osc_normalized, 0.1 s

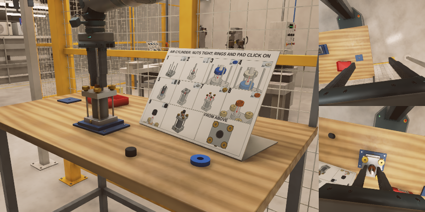R 485 -228 995, 0 0 -100, -1 100 0, 37. L 563 383 1297, 0 0 -100, 0 100 0, 128. Base. Camera -100 -953 1140, 76 60 -24, 62 -79 -1

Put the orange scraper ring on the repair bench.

[0.000, 0.000, 0.000, 0.000, 0.000, 0.000, 1.00, 0.000, 0.000, 0.000, 0.000, 0.000, 0.000, -1.00, 0.000, 0.000, 0.000]
